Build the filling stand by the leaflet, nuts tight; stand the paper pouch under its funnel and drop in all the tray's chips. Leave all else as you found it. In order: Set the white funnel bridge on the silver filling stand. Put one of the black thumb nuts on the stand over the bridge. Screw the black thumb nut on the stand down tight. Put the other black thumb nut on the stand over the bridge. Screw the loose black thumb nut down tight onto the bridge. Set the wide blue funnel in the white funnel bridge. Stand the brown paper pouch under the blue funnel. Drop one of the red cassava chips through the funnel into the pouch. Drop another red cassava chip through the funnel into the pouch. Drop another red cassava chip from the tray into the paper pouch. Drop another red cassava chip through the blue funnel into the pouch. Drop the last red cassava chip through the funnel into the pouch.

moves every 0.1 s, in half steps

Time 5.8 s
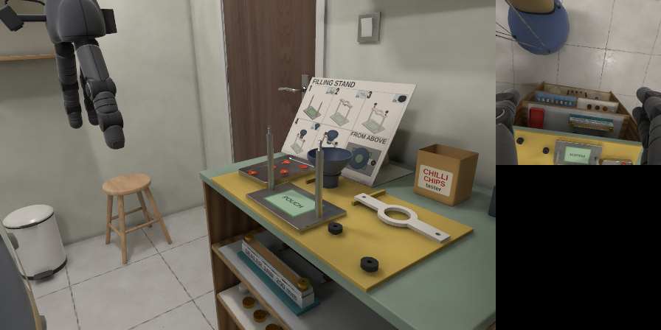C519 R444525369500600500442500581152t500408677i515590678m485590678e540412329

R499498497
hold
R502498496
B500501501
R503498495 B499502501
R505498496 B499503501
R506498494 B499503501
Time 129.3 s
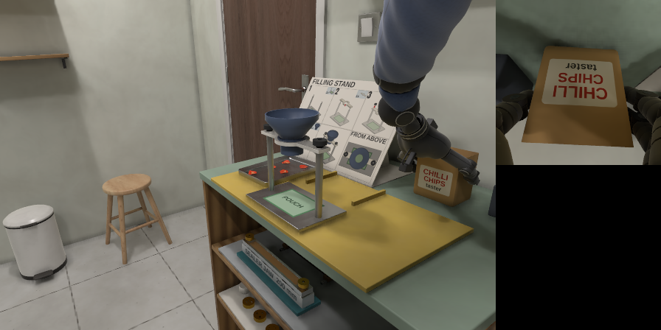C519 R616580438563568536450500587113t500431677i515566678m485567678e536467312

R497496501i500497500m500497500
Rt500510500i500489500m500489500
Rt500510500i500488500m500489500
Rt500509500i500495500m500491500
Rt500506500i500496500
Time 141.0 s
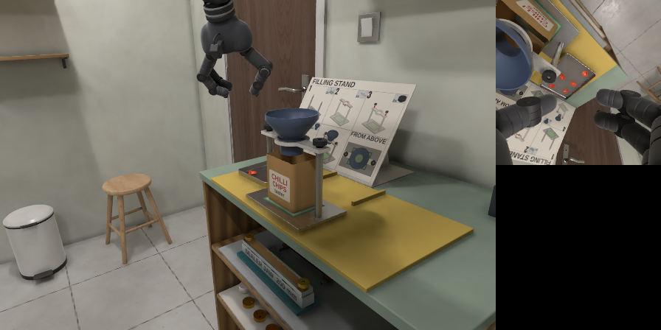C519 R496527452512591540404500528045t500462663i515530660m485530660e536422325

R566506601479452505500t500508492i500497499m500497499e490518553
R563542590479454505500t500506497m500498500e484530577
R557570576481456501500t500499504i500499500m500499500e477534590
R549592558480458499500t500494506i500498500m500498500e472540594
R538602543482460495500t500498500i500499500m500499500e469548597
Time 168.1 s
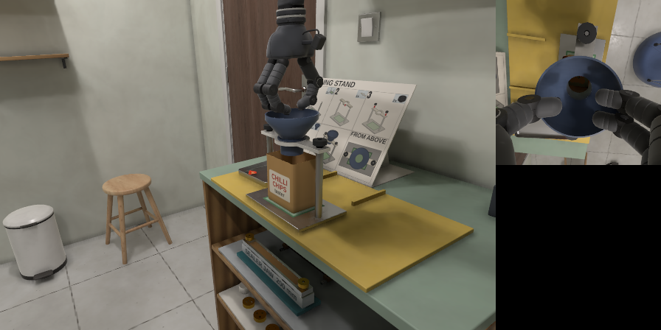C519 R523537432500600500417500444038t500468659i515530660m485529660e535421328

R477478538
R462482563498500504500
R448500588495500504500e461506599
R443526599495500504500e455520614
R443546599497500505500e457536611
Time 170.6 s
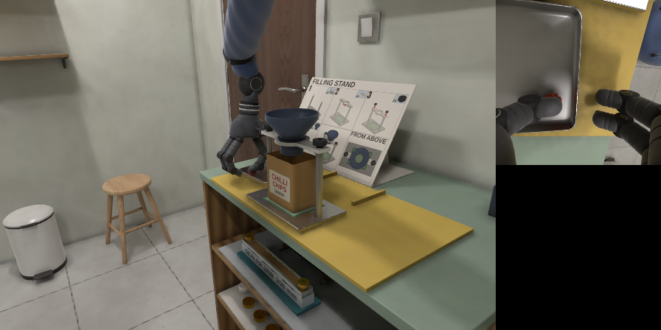C519 R494592481486599491419484444038t500469658i515530660m485529660e507460388

R520498513
R524498519
R525498520
R526498519
R521496516
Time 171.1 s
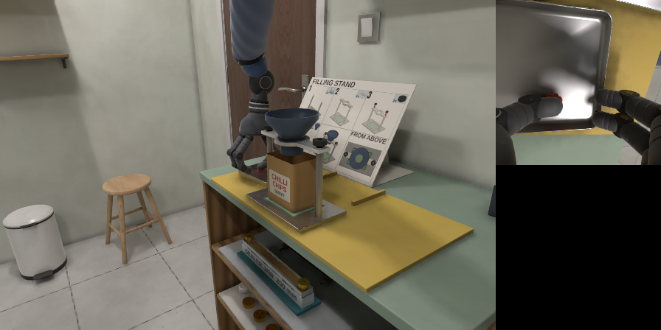C519 R501592487486599491419483444038t500469658i515530660m485529660e504462392

R512486511
R504476505501500498500
R511478508505498491500
R524490515511500483500
R526496519512500482500
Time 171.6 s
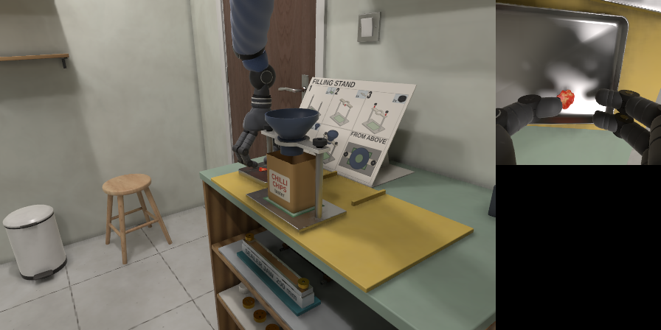C519 R506589490494600496418492443038t500469659i515530660m485529660e503460392

R521498516510500485500
R510498510507500490500
hold
hold
hold
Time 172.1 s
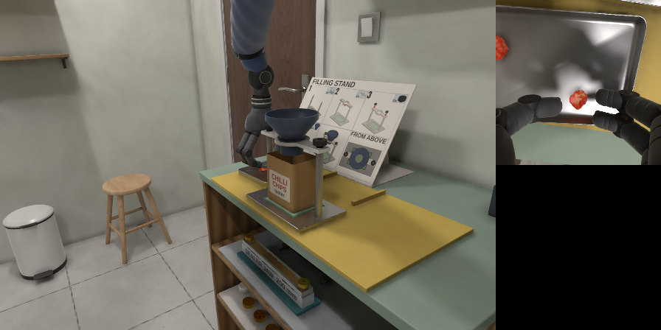C519 R509589492499600500418499443038t500469659i515530660m485529660e505459390

hold
R496510500t500502500
R495522502t500504499i500498499m500499500e481520519
R494524503498500499500t500502500i500498500m500498500e480522521
R494512503t500501500i500498500m500499500
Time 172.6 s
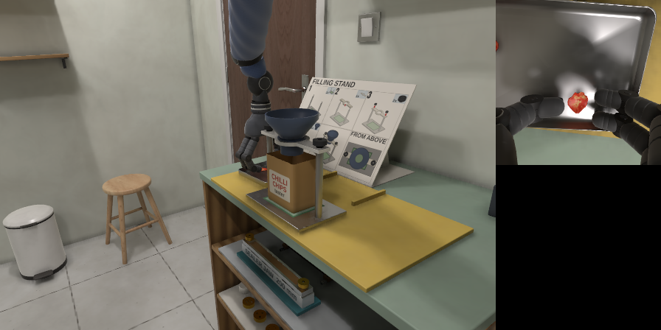C519 R508593493499600499418499443034t500471658i515528660m485528660e503461392

R498506499t500501500i500498500m500499500
Rt500502499i500499499
Rt500499500i500499500
Rt500499500i500500501
Rt500503501i500496501m500496501
Ri500495500m500495500
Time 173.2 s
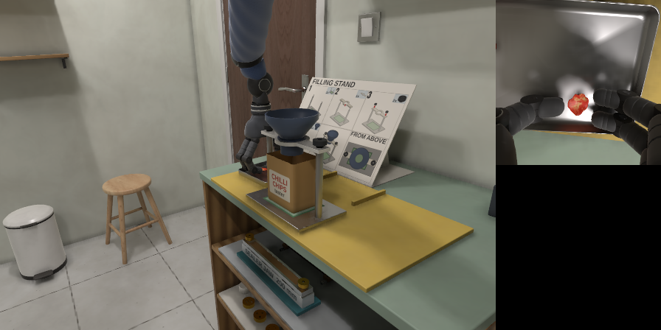C519 R508594493500600499418499443032t500472658i515526661m485527660e503461392

Rt500504500i500494499m500495500
Rt500503500i500494500m500495500
Rt500503500i500495500m500495500
Rt500503500i500495500m500495500
Rt500503500i500495500m500495500
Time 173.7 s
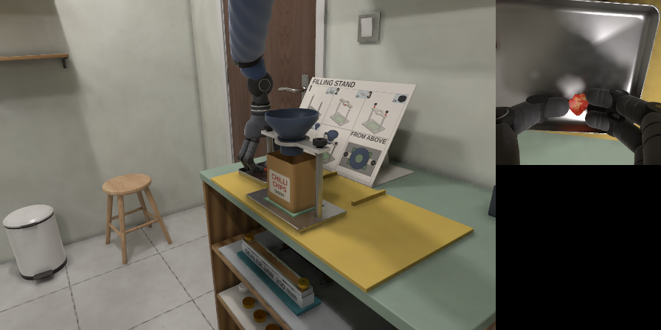C519 R508594493500600499418499443018t500478659i515518660m485519660e503461392

Rt500504500i500495500m500495500
Rt500499500i500499500m500499500
Rt500501498i500499498m500499498
R498494499t500502498i500498498m500498498
R498474495t500504499i500497499m500497499
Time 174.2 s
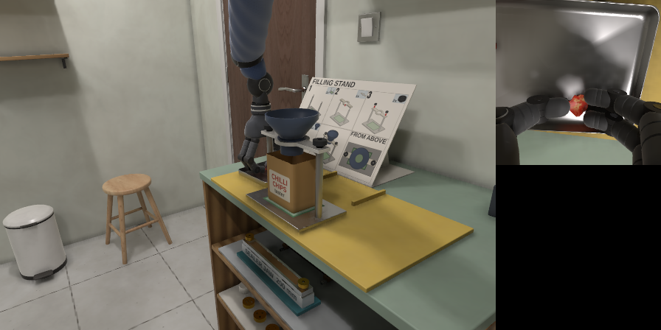C519 R508594493500600499418499443016t500478658i515516660m485517660e503461392

R501450489
R508420477t500503499
R511400463
R517388452
R519388447e529430450
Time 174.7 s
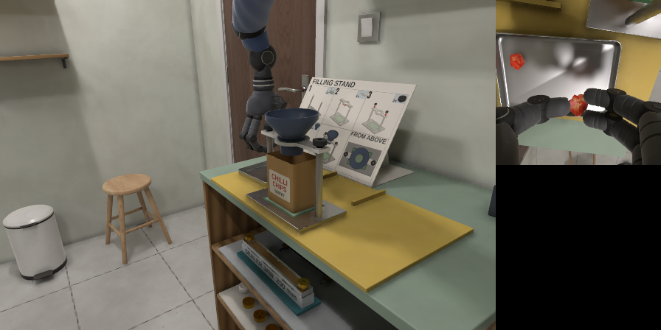C519 R511573485500600500418500443015t500479659i515515661m485517660e511446382

R519388447e523426449
R519388447
R520390445
R524394438
R525418420
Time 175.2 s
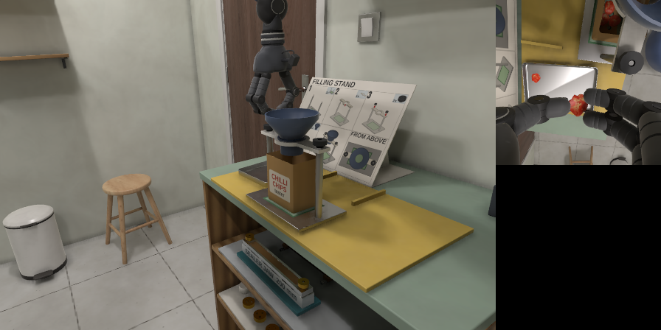C519 R518544470500600500418500443015t500479659i515515661m485517660e519427364

R523444401
R518464390497502501500e544476405
R511474386e541480402
R506484396e536490412
R502492412e531500426
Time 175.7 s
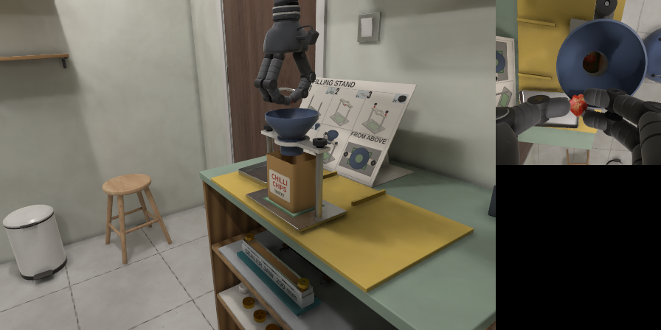C519 R523534442500600501418500443015t500479659i515515661m485517660e530419337

R500506436e523508449
R499518459e516514470
R500516479
hold
R496496498
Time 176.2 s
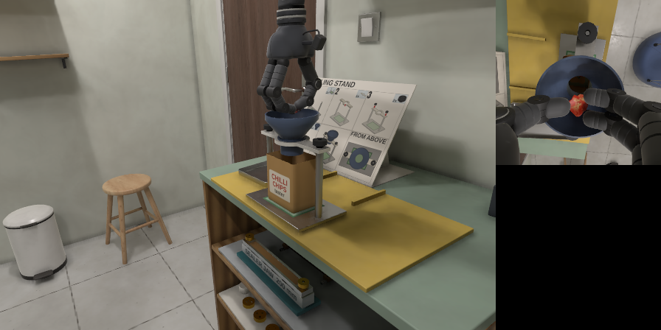C519 R523537432500600500418499443015t500479659i515515661m485517660e534420328

hold
hold
hold
Rt500501499i500499499m500499499
Rt500499500i500499500m500499500
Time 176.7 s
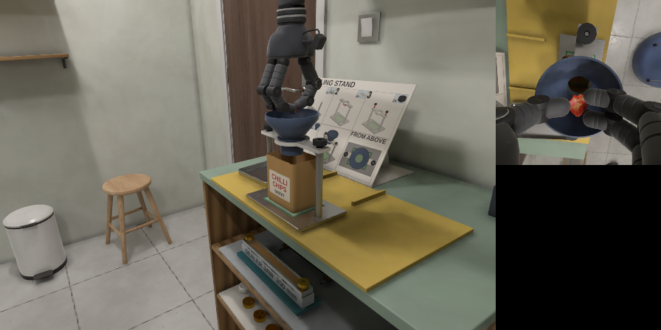C519 R523537432500600499417499444015t500478659i515515660m485517660e534420328

Rt500498500i500502500m500502500
Rt500497500i500503500m500503500
Rt500494500i500510500m500508500
Rt500491501i500513500m500512500
Rt500493500
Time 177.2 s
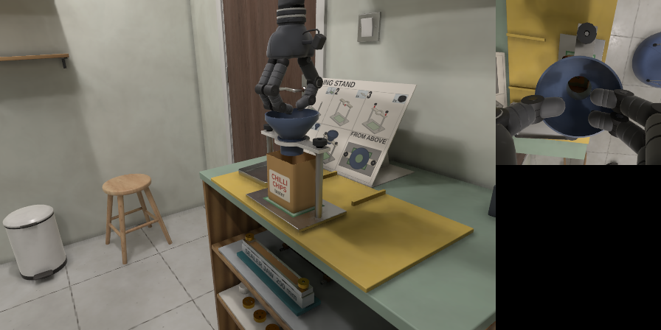C519 R523537432500600499417499444033t500471660i515526661m485526660e534420328

Rt500497500m500506500
Rt500499499
hold
hold
hold
R496486512500502500500
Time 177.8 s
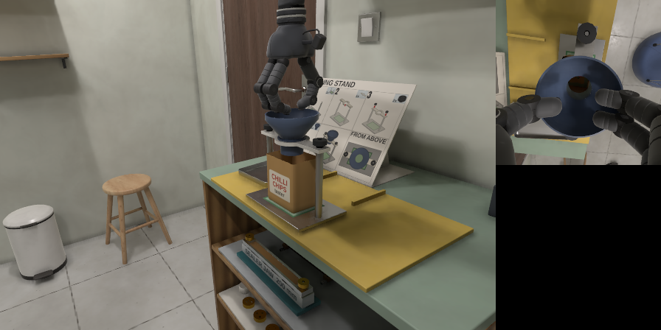C519 R523537432500600499417499444039t500468658i515529661m485530660e534420328

R499466531500506500500
R504460561500510500500
R511474590500514500500
R518504602500520500500e462516600
R525534597500524500500
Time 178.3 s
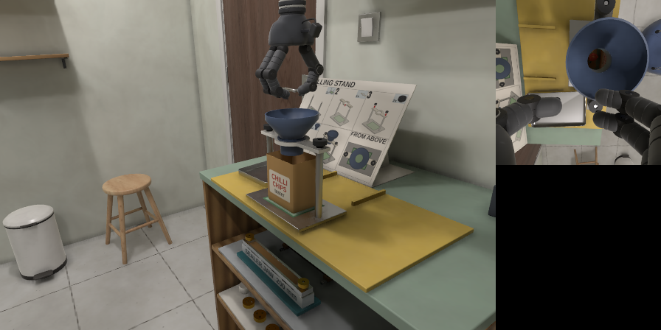C519 R526532450498600499412498453039t500468658i515530661m485530660e527420345

R523560585500524500500
R514578576500520500500
R506588569501516498500
R503590567503516499500
R503592567503518499500e468578576
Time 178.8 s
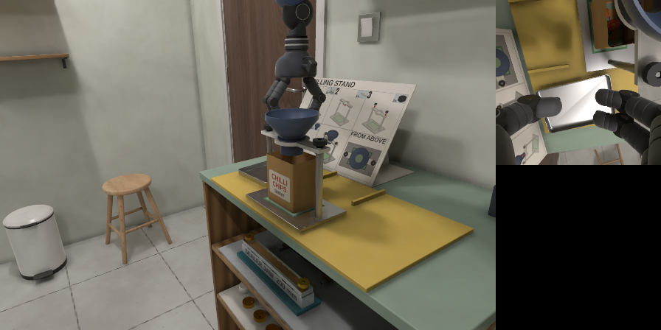C519 R530553471496600498405496470039t500468658i515530661m485530660e520437368

R503592567503518499500
R501592566501518498500
R501588562501516498500
R502582556504514497500
R503574545504514497500
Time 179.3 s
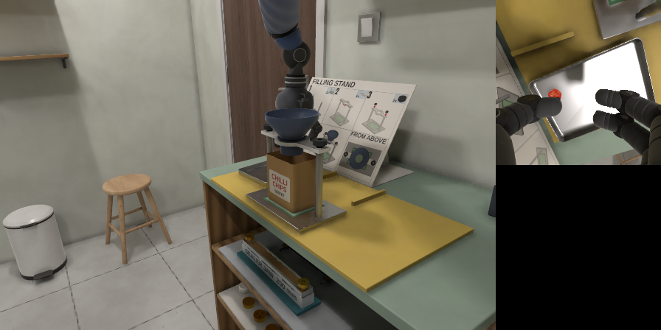C519 R531578489495600498401495486039t500468658i515530661m485530660e507458388

R501562532501512498500
R499550520501508498500
R498534508
R499514502
hold
